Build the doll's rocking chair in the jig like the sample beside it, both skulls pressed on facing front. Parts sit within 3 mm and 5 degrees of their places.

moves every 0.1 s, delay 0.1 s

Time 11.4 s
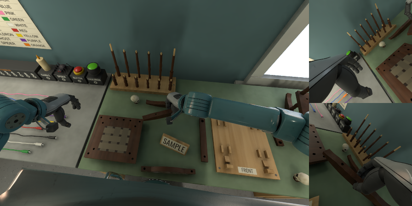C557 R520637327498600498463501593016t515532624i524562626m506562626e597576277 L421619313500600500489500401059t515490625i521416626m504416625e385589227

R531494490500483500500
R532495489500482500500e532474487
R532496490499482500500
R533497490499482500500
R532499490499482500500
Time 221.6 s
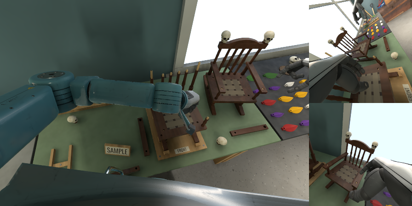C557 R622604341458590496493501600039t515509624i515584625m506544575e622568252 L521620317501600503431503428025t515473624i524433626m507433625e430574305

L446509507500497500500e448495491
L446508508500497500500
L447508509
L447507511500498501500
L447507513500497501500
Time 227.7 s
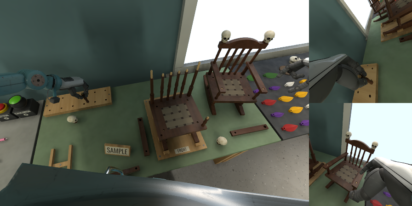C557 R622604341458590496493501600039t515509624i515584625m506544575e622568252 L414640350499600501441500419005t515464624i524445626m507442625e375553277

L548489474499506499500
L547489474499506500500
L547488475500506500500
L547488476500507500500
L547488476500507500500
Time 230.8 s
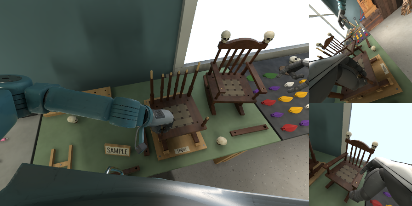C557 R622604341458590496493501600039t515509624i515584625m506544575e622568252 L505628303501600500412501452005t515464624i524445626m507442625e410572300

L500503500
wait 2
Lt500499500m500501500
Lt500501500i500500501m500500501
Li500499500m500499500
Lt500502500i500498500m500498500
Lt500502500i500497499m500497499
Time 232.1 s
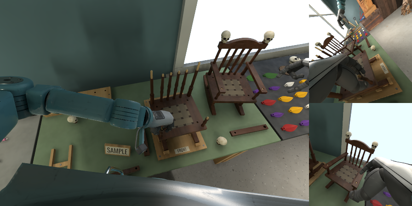C557 R622604341458590496493501600039t515509624i515584625m506544575e622568252 L505629303501600500412501452024t515472624i524434625m507434625e410573300

Li499499500
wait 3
L500499500
L500498500
L500494500
L500488500
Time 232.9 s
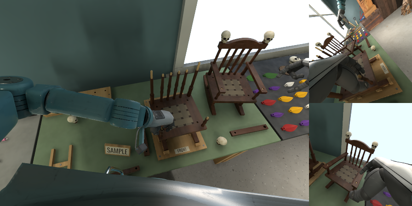C557 R622604341458590496493501600039t515509624i515584625m506544575e622568252 L505628303501600500412501452025t515473624i523433625m507434625e410572300

L500481500
L500475500e501485509
L498477503
L495485508500501500500
L491497514500502500500t500505500i500495500m500494500
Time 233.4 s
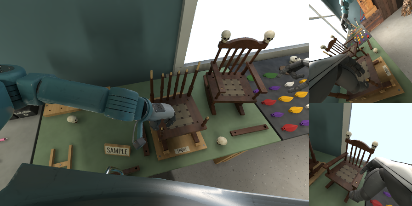C557 R622604341458590496493501600039t515509624i515584625m506544575e622568252 L504617304501600500412501453025t515473624i523433625m507434625e409565303

L486509519500503500500t500508500i500493500m500492500
L481518518500504500500
L477523513500504500500
L473528507500505500500
L469534502500507500500
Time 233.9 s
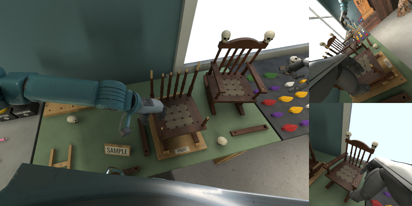C557 R622604341458590496493501600039t515509624i515584625m506544575e622568252 L493627311501600500409501459040t515480624i523426626m507426625e399564298

L468539499500507500500
L469541498500506500500
L472541498500506501500e491502491
L476538499500506501500
L487532501500505501500
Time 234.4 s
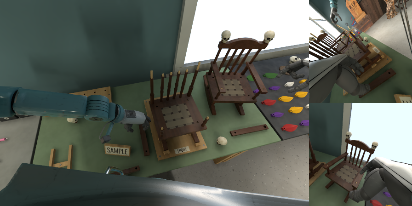C557 R622604341458590496493501600039t515509624i515584625m506544575e622568252 L478648311500600500404500471040t515481624i523426626m507426625e392566292

L500524504500504500500
L510518506500504500500
L513515506500503501500
L510513504500502501500
L506511502500501500500
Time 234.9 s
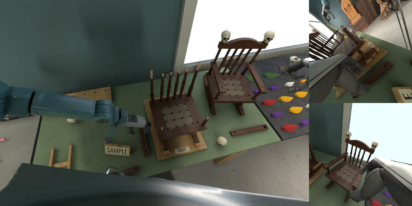C557 R622604341458590496493501600039t515509624i515584625m506544575e622568252 L481658313499600500403499477040t515481624i523426626m507426625e399569296

L503508501
hold
hold
hold
L500500500
L501505501
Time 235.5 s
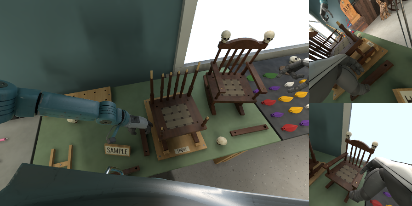C557 R622604341458590496493501600039t515509624i515584625m506544575e622568252 L482660313500600500403500477040t515481624i523426626m507426625e401570296

L504514502
L505521502
L505523501
L504519500
L503514500
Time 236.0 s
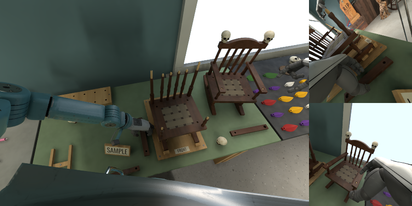C557 R622604341458590496493501600039t515509624i515584625m506544575e622568252 L484669314500600500403500477040t515481624i523426626m507426625e406575296

L501509501
hold
hold
Lt500496500i500503500m500502501
L500501500t500494500i500505500m500504501
L500501500t500494500i500505500
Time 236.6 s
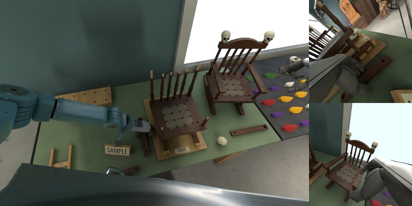C557 R622604341458590496493501600039t515509624i515584625m506544575e622568252 L484672314500600500403500477039t515480624i523426626m507426625e408577296

Lt500495500i500505500m500506500
Lt500495500i500505500m500506500
Lt500496500i500505500m500506500
Lt500495500i500506500m500506500
Lt500499500i500501500m500503500
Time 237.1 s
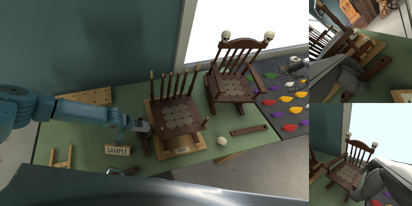C557 R622604341458590496493501600039t515509624i515584625m506544575e622568252 L484672314500600500403500477024t515474625i524434626m507434626e408577296

Lt501493498i500503499m499503498
Lt501486496i499505498m499505497
Lt502482495i499507498m499507497
Li499507498
Li499508498
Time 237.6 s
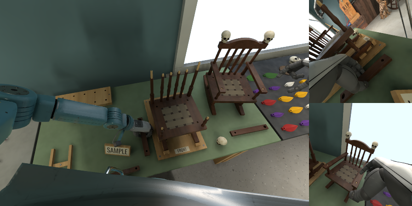C557 R622604341458590496493501600039t515509624i515584625m506544575e622568252 L484672314500600500403500477021t515472624i524436625m506436625e408577296

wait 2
L499493500
L497484499
L493475499
L490469498501500501500
L488464498502500502500
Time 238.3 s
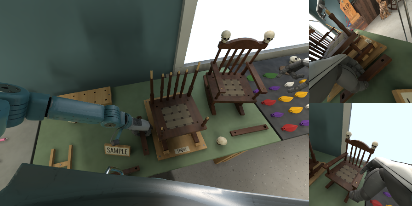C557 R622604341458590496493501600039t515509624i515584625m506544575e622568252 L482664314499600501403500477021t515472624i524436626m506436625e401572295

L488461498502500503500
L496459500502499504500e486477502
L506457503502499504500
L514454505502500504500
L518452506502500504500
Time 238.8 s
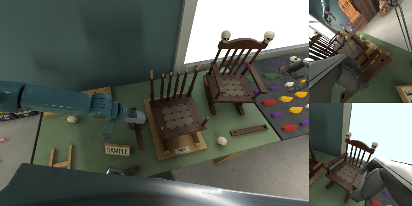C557 R622604341458590496493501600039t515509624i515584625m506544575e622568252 L480643314493600505403495476021t515472624i524436626m506436625e396561297

L518450506503500505500
L516449506503500505500
L514448505502499505500e514470516
L514448505502499505500e516468516
L515449506503500505500t501484495e517469514
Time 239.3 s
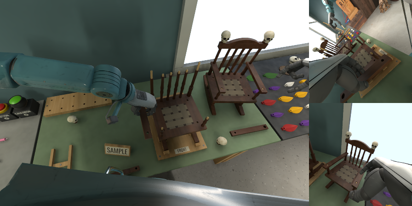C557 R622604341458590496493501600039t515509624i515584625m506544575e622568252 L488615318485598510404488475021t515472624i524436626m506436625e403547305

L517450506503500504500e522468513
L521451507502500504500
L523456508502500504500
L519471507502501503500
L513488504501501502500
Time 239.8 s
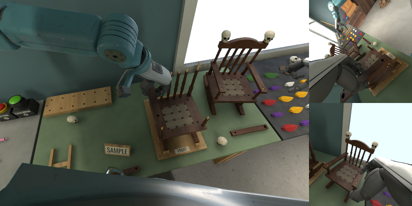C557 R622603341458591496493501600039t515509624i515584625m506544575e622568252 L497592321478596514405482474021t515472624i524436626m506436625e413534310

L507499502
L502504502500500501500
L500505501
hold
hold
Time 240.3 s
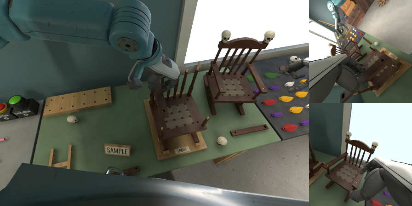C557 R622603341458591496493501600039t515509624i515584625m506544575e622568252 L501590322475596515405479475021t515472624i524436626m506436625e417532312

hold
L499504499501500497500
L499509498501501496500
L499513499501501497500
L500516500
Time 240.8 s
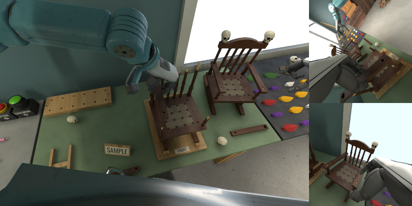C557 R622603341458590496493501600039t515509624i515584625m506544575e622568252 L501592322479596516405483475021t515472624i524436626m506436625e416534311

L501518499
L503518498
L502514499
L501510499t500485496i499509497
L500507500500500499500
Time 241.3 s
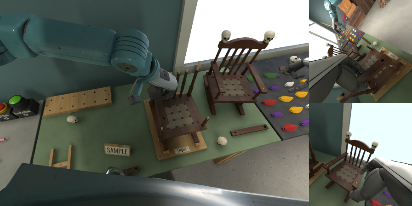C557 R622603341458590496493501600039t515509624i515584625m506544575e622568252 L501601322479596516404484475021t515472624i524436626m506436625e416540312

L500505500499500497500
L498500501496500493500
L497495502493500489500
L496494503492500488500
L496497502492500488500
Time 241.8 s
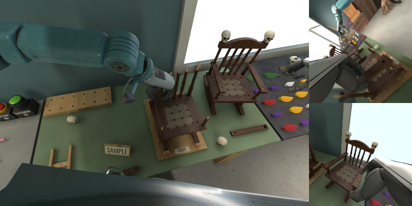C557 R622603341458590496493501600039t515509624i515584625m506544575e622568252 L501601322493599508403495476021t514472624i524436625m506436625e409543309

L497500502494500490500e484504492
L498501502496500492500
L498501501497500496500
L499500500
Lt503484495
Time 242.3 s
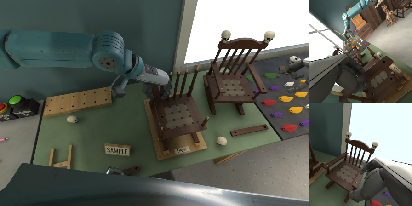C557 R622604341458590496493501600039t515509624i515584625m506544575e622568252 L500601322505600501403505476021t514472624i524437625m506436625e403545306

hold
L500501500
L500507500499498497500
L500514500497496495500
L499522501497496496500
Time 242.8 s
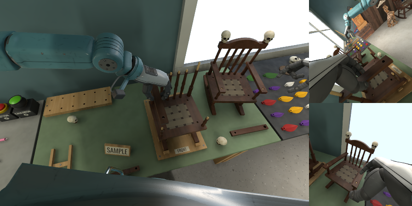C557 R622604341458590496493501600039t515509624i515584625m506544575e622568252 L500603322507600500404507474021t514472624i524436625m506436625e403546306

L500527501499498498500
L500528500
L500526499
L500521500
L500515500
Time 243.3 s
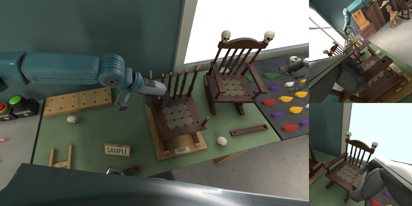C557 R622604341458590496493501600039t515509624i515584625m506544575e622568252 L500617322510599498405509471021t514472624i524436625m506436625e403556304

L500508500
hold
hold
hold
L499501500499501502500
L499502501499502503500
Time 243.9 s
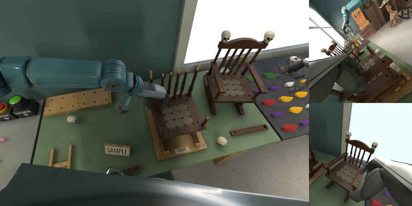C557 R622604341458590496493501600039t515509624i515584625m506544575e622568252 L500620322510599498405509472021t514472624i524436625m506436625e403557303

L500504501499502502500
L500505500
L500505500
L500505500
L500506500
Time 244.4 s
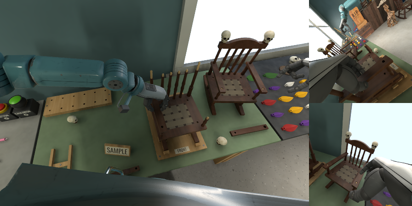C557 R622604341458590496493501600039t515509624i515584625m506544575e622568252 L500622322507600497404506474021t514472624i524436625m506436625e405557304

L500505500
L500503500
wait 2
Rt500499500i500502500
Rt500495501i502506501m499501511
Rt500488501i505511501m499510532
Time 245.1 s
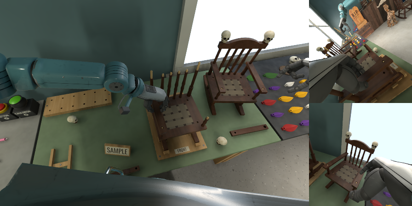C557 R622604341458590496493501600040t515509624i515585625m506544575e622568252 L500624322507600497404506474021t514472624i524436625m506436625e405558304

Rt501486500i506517499m499539547
Rt501488499i506516498m501559538
Rt500489498i504510498m501552519
hold
Rm501511499
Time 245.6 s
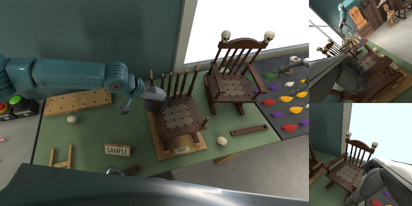C557 R622604341458590496493501600096t515491624i523605624m506600626e622568252 L500624322507600497404506474021t514472624i524436625m506436625e405558304

hold
hold
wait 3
Lt503484496i498509497m500508497
R500501499t500506501i500495501m500497500 Lt503487497i498507498m500506498
R499508494500499498500t500512501i500489501m500492500 Lt501495499i500503499m500502499
